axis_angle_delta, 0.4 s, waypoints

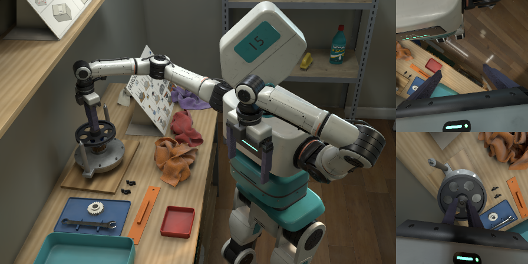R 415 -641 219, 0 0 -100, 0 100 0, 27. L 272 139 447, 0 0 -100, 0 100 0, 128. Base. Camera 951 866 1330, -46 -65 -61, -80 60 -4

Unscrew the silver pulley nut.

right position: 0.0 0.0 0.0; rotation: 0.00 0.00 -1.00 51.1
left position: 0.0 0.0 0.0
base: 0.0 0.0 0.0
